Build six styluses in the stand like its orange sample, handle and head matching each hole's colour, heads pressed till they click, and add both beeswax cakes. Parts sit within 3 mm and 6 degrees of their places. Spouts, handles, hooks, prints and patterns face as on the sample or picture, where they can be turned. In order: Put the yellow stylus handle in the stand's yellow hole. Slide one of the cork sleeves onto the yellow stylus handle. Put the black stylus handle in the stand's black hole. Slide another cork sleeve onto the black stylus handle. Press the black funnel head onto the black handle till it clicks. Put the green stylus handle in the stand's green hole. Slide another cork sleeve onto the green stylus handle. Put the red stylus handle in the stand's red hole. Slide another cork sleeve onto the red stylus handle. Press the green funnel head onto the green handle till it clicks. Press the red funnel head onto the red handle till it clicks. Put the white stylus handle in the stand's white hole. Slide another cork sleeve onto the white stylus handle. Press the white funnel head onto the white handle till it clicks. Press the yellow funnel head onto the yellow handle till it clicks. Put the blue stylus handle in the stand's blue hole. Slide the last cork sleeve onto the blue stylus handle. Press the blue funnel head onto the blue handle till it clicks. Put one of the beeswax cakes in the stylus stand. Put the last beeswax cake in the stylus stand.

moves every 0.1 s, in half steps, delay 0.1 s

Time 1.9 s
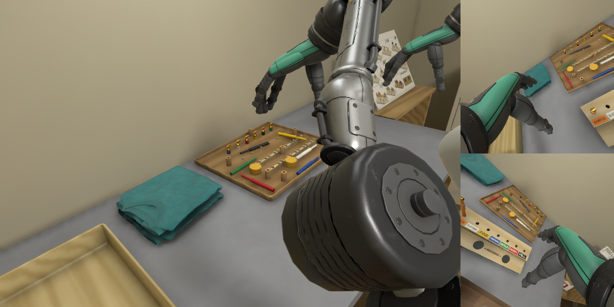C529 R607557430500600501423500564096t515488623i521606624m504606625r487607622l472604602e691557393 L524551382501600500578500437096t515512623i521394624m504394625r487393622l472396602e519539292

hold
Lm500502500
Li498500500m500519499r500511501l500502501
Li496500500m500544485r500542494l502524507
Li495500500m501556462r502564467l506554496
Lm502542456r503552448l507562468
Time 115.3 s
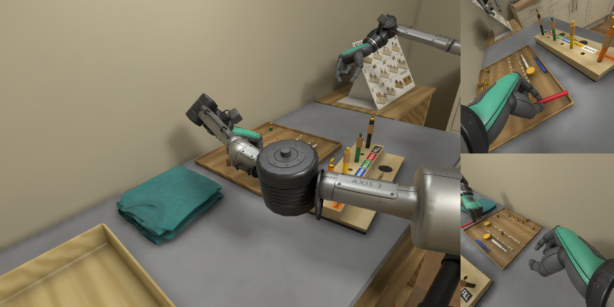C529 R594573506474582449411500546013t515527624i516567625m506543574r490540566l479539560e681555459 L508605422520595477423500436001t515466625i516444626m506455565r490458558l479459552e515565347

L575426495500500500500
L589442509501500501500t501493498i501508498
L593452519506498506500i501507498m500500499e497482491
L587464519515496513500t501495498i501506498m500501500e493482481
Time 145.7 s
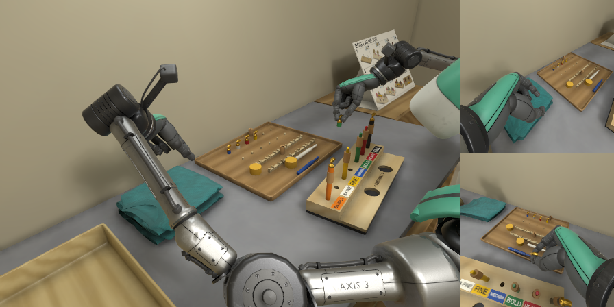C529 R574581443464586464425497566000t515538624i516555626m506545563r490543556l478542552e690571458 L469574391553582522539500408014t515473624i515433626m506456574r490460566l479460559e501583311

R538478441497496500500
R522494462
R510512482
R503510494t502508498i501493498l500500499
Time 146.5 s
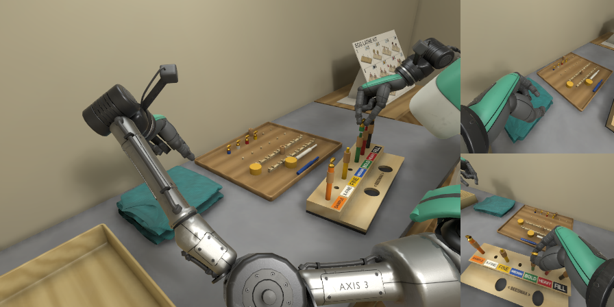C529 R581580432465586462424497565000t516537625i517555626m506544565r490542558l479541552e693572456 L469574391553582522539500408014t515473624i515433626m506456574r490460566l479460559e501583311

R501500501500504500500
R501504501500510500500
R501506501
R500508500501504499500
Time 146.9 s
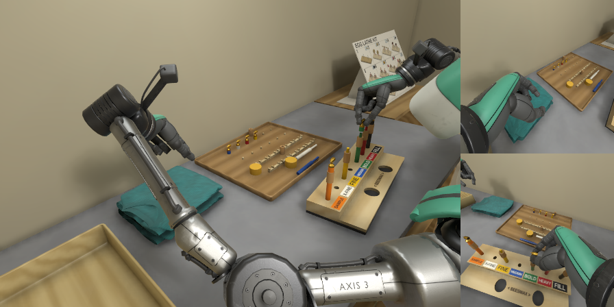C529 R581580433463585463426498568000t516537625i517555626m506544567r490542559l478541554e693572456 L468574391553582522539500408014t515473624i515433626m506456574r490460566l479460559e501583311

R500508500
R500506500
R500506500
hold
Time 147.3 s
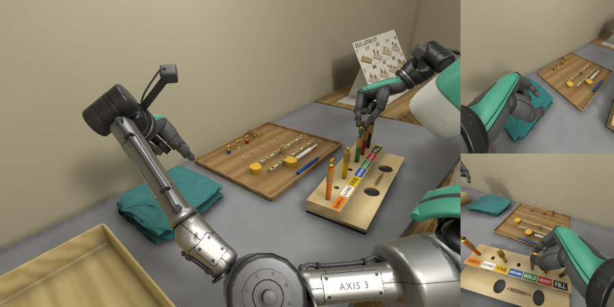C529 R581582433463586464428498569000t516537625i517555626m506544567r490542559l478541554e693572456 L468574391553582522539500408014t515473624i515433626m506456574r490460566l479460559e501583311

R501502499
hold
R500502500
Rt500506498i501495498m500500501r500500501l501500501
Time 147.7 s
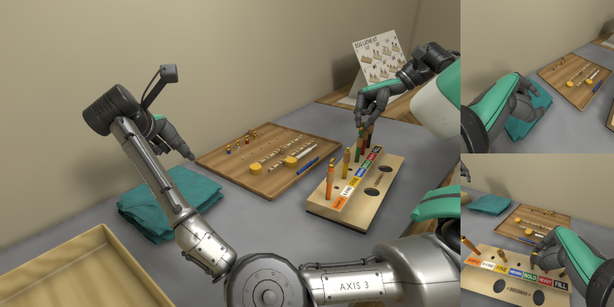C529 R581583433463586464428498569000t516538625i517555626m506544567r490542559l478541554e694572456 L469574391553582522539500408014t515473624i515433626m506456574r490460566l479460559e501583311

Rt500509497i501492497l501500500
R500502500t500513495i501488495m500500498r500501499l500500499
R500504500t501514495i502486494m500500497r500501497l500501498
R500508500t501514495
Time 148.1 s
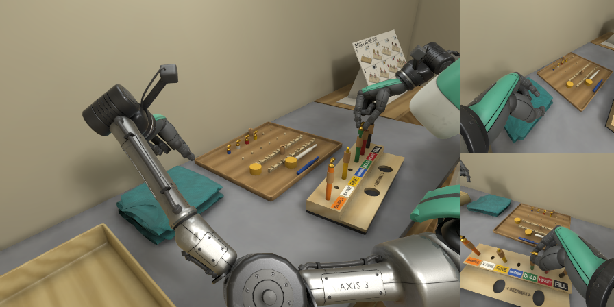C529 R581583433463586464428498569000t516538624i516555625m506544567r490542559l478541554e694572456 L469574391553582522539500408014t515473624i515433626m506456574r490460566l479460559e501583311

R501512499m500501497r500501498l500501498
R501516499r500501498
R500516500
R500520500500500500500
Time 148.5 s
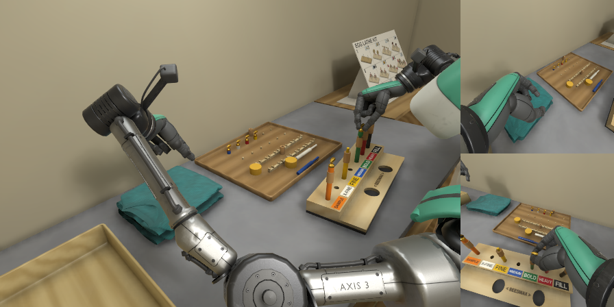C529 R581584433463586465428497569000t517538624i517554625m506545563r490543556l478542551e694573456 L469574391553582522539500408014t515473624i515433626m506456574r490460566l479460559e501583311

R500524500
R499526499t498512496i501489496
R500522497t498511497i501490497
R500524497t498507498i501494498m500499502r500499501l501499501
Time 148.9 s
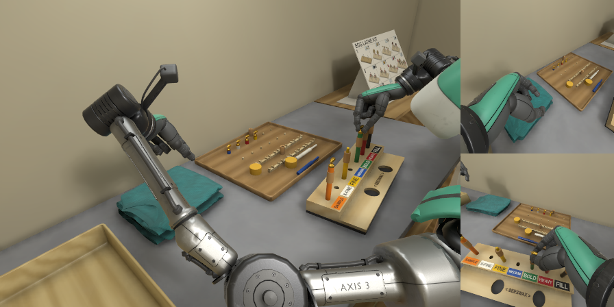C529 R581586433461585465428496569000t518538624i516554625m506545563r490543556l478542551e695575455 L469574391553582522539500408014t515473624i515433626m506456574r490460566l479460559e501583311

R499526499m500499503r500499503l501499502
hold
R499524499m500500503r500499503l500499502
R499522499
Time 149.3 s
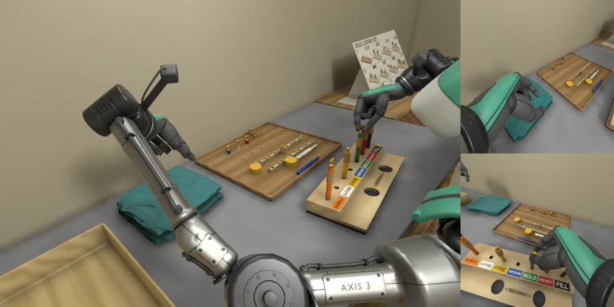C529 R581586433461585465428496569000t519538624i517555625m506544567r490541560l478540554e695575455 L469574391553582522539500408014t515473624i515433626m506456574r490460566l479460559e501583311

R499520499
R499516499
R499512499
R499506499
R499500499
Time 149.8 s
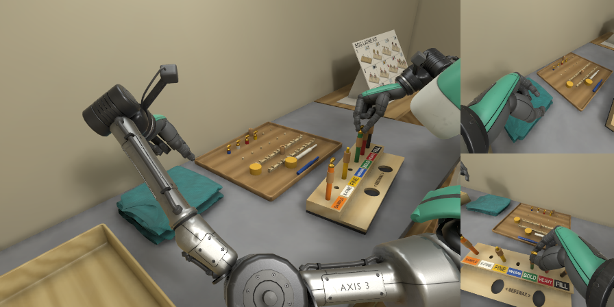C529 R581586433462586465428497569000t518538624i517555625m506544568r490541560l478540554e695574456 L469574391553582522539500408014t515473624i515433626m506456574r490460566l479460559e501583311

R499496499
R500494497
R501492499t500509497i501491497
R500492500t501510497i501490497m500500499r500500499l501501500
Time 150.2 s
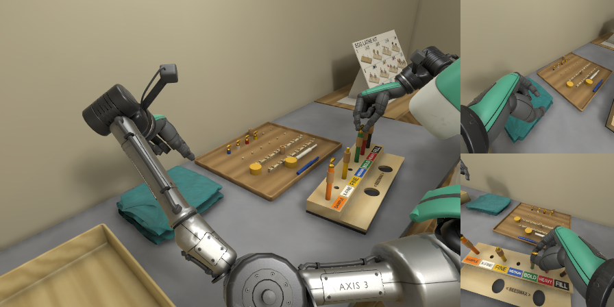C529 R581585433463586464428497569000t516538624i517555625m506544568r490541560l478540554e694574456 L468574391553582522539500408014t515473624i515433626m506456574r490460566l479460559e501583311

Rt501511496i501489496m500500498r500501498l501501499
R500500500t502512496i502488496
Rt501508497i501492497m500500497r500501498l500501498
Rt501507498i501494498m500500498
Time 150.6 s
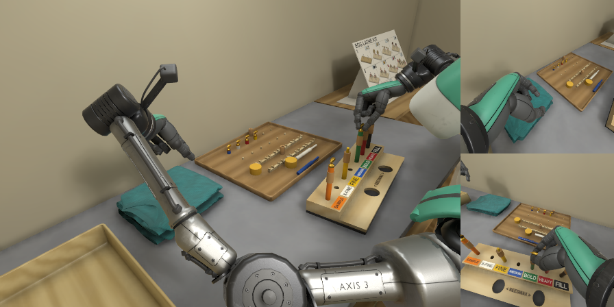C529 R581584433463586465428497569000t516539624i517555626m506544566r490542558l479541553e694573456 L469574391553582522539500408014t515473624i515433626m506456574r490460566l479460559e501583311

Rm500500499
Rt501506498i501495498m500500501
R500502500t501505499i500496499r499500501l500499501
R500506500m500500502r499499502l500499502
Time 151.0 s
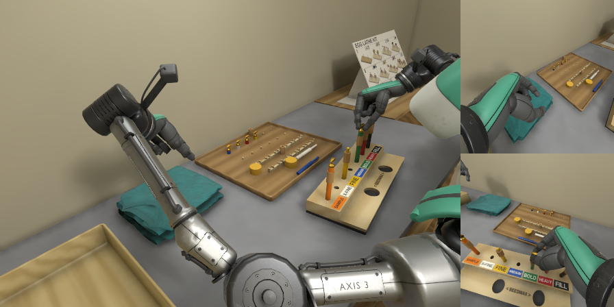C529 R581584433463586465428497569000t516538624i516555625m507544565r490542557l478542552e694573456 L469574391553582522539500408014t515473624i515433626m506456574r490460566l479460559e501583311

R500506500
Rm500499502
hold
hold
R501500499499498499500
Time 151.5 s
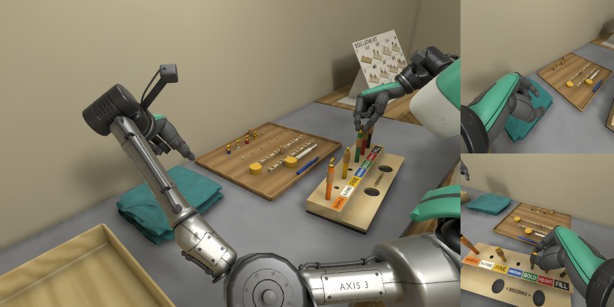C529 R581585433463586465428497569000t516538625i516555626m507543567r490541559l478541554e694574456 L469574391553582522539500408014t515473624i515433626m506456574r490460566l479460559e501583311

R500500500499496499500
R500500500500494500500
R500500500500492500500
R500498500500494500500
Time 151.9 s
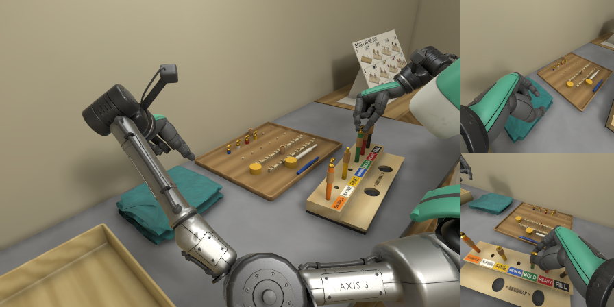C529 R581585433465586463425498566000t516538625i516555626m507543567r490541559l478541554e694574456 L469574391553582522539500408014t515473624i515433626m506456574r490460566l479460559e501583311

R500498500500496500500
hold
hold
Rt501504499i501497499r500500501l501500501 L507504516t500497500i500503500
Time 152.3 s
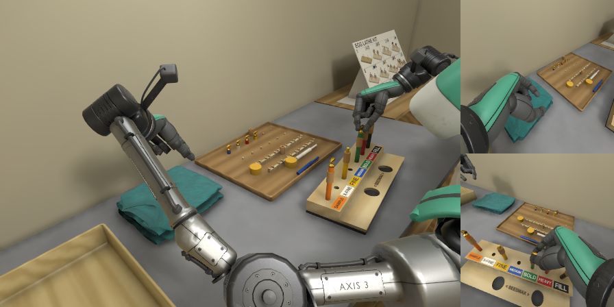C529 R581585433465586462424498564000t516538625i516555626m507543567r490541559l478541554e694574456 L468574391553582522539500408014t515473624i515433626m506456574r490460566l479460559e501583311

R501498501t500501500i500499500l500500501 L514510531499498501500t501492498i501508498m500500499r500500499
Rt500499500i500501500r500500499l500500499 L522516554499494504500t500498500i500503500m499500500r501500500
R501498501t500499500i500501500r500500499l500500499 L528520570498492507500t501492498i501508498m500500499r500500499
Rt500498500i500502500 L534524584497490506500t501485495i502514495m500500497r500500497l500500498
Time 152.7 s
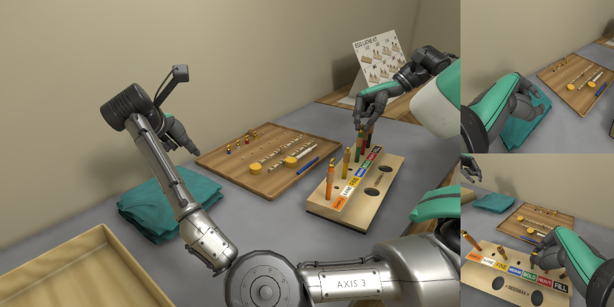C529 R581585433466586462424498564000t516536625i516556626m507544567r490541559l478541554e694574456 L473577402550584523542500409006t515469624i516438625m506456574r490460566l479460559e501585314

R503496500t500498500i499503500 L538526594497488506500t500502501i499498501m500500501r499500500l500501500
R504486504t500494500i499506500m500500501r500500501l500500501 L539528598498488507500i499493502m500500501r500500501
R507476510500498500500i499506499m500500502r500499503l501499503 L539530598497490508500
R511468526t499496499m500500502r500498503 L539530598496488507500l500500501e503498552
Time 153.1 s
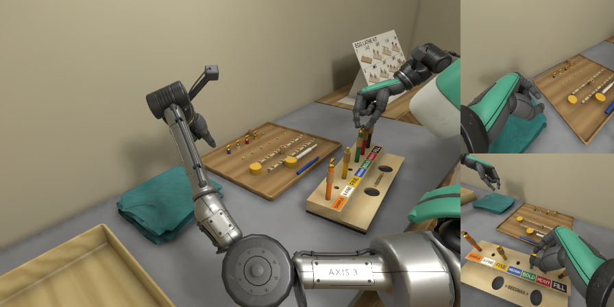C529 R582582434466586462423498564006t516532625i515561626m507544568r490541560l478540555e694574456 L480583423544587524549499413007t515469624i516438625m506456574r490460566l479461559e501587324

R515464547499496501500m500500502r500498503l501499503 L539528598498488507500t500501500e505494557
R516474574499494501500m500500502r500499503l501499503 L539528598498488507500
R515486594499492501500m500500502l500500502 L539528598496488507500
R515494605496490501500m500500502l500500502 L538528600496488507500
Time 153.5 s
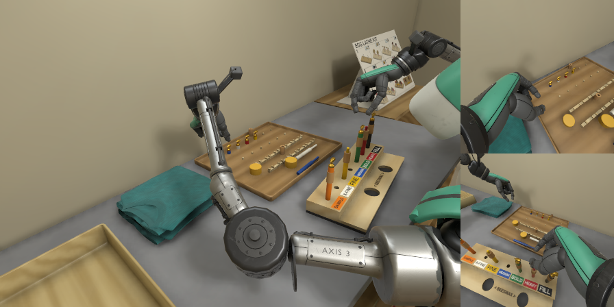C529 R585576449467585460421498561008t515530624i515563625m507544571r490539564l479539558e696576455 L488590444538589525556499417008t515470624i516437625m506456574r490460566l479461560e503586338

R516494606496490501500m500500502r500501501e500500497 L538528600496488507500
R515494605499492501500m499500502r500501501e493494504 L538530597496488507500
R516492604499492501500m499500502r500501501 L538528597497488508500
R516496604497490500500 L536528598498488507500
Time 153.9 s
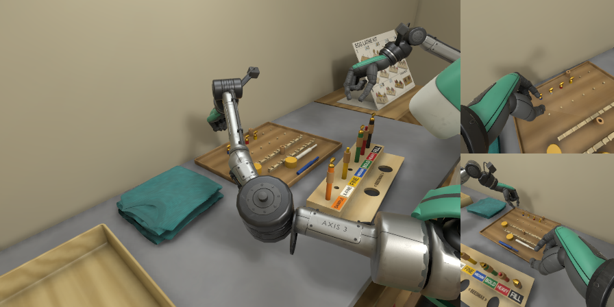C529 R588575469469584455417499556009t515530624i515564625m506543573r490540565l478539559e696576455 L496596463532592524562499422008t515470624i516437625m506456574r490460566l479461560e508584352

R515494605499490501500m500500501 L538530597497488506500
R515494605499492501500 L534526587497490506500
R515492602499492501500 L527522574497490506500
R514494589499494501500 L516522546
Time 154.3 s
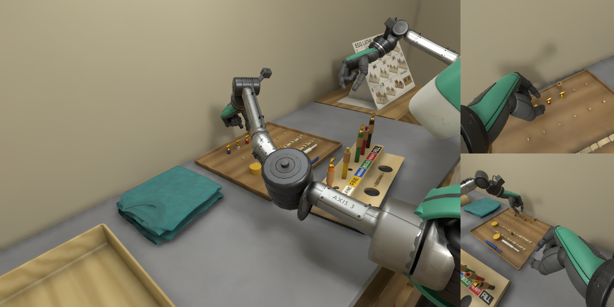C529 R592574491472583451413500549008t515530624i515564625m506543574r490540566l478539559e688574459 L503602483526593524568500426008t515470624i516437625m506456574r490460566l479461560e520581370

R511494575500494500500 L507524519499496501500
R507496554500496500500 L497518503
R504500535500498500500e474488505
R504502518
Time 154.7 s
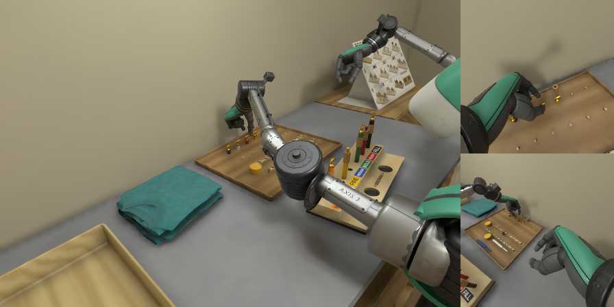C529 R594574507474582449411500545008t515530624i515564625m506543574r490540566l478539559e677571463 L504606487525594524570500428008t515470624i516437625m506456574r490460566l479461560e527581377

hold
hold
L500500500
L500502500
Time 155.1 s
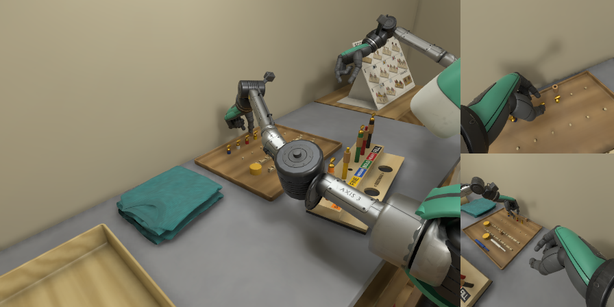C529 R594574507474582449411500545008t515530624i515564625m506543574r490540566l478539559e676570463 L504606487525594524570500428008t515470624i516437625m506456574r490460566l479461560e527581377

L499512499500502500500
R501498499 L499524499
L497528500500502500500
L499528499
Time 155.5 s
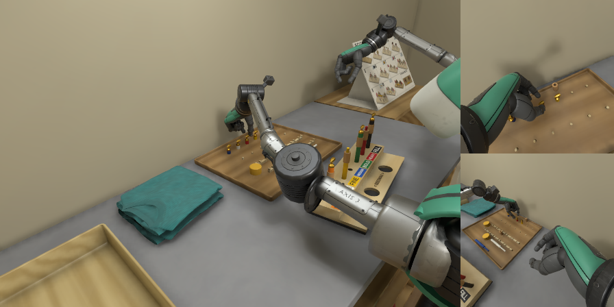C529 R594574507474582449411500545008t515530624i515564625m506543574r490540566l478539559e677570463 L504610487525594523569500427008t515470624i516437625m506456574r490460566l479461560e527582376

L499522499
L500516500
L500506500
hold
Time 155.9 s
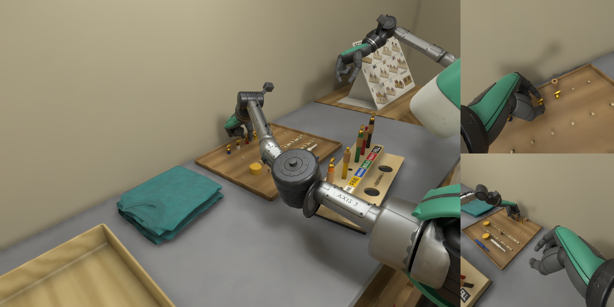C529 R594574507474582449411500545008t515530624i515564625m506543574r490540566l478539559e677570463 L504614487525594523569500427008t515470624i516437625m506456574r490460566l479461560e526585376

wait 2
Lt500495500i500504500
hold
Lt500495500i500504500
Lt500495500i501505500
